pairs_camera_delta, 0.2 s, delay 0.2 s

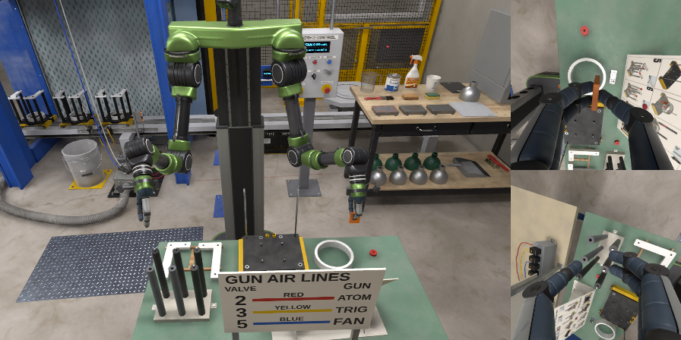R -366 164 1162, -3 97 25, -41 -24 88, 38, tips 0 -28 145, 12 27 146, -12 27 146. L 394 173 1375, 8 82 56, 1 56 -83, 2, tips 0 10 145, 12 -10 147, -12 -10 146. Base. Camera 1221, -2 -83 -56

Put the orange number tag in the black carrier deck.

R: position x=+0 y=+0 z=+0 grip=-1 thumb thumb_x=+0 thumb_y=+0 thumb_z=+0 index index_x=+0 index_y=+0 index_z=+0 middle middle_x=+0 middle_y=+0 middle_z=+0 | L: position x=+0 y=+0 z=+0 rotation rx=+0.0 ry=+0.0 rz=+0.0 grip=-2 thumb thumb_x=+0 thumb_y=-15 thumb_z=-7 index index_x=+0 index_y=+13 index_z=-6 middle middle_x=+0 middle_y=+13 middle_z=-6 | base forward=+0 left=-50 turn_left=+0.0
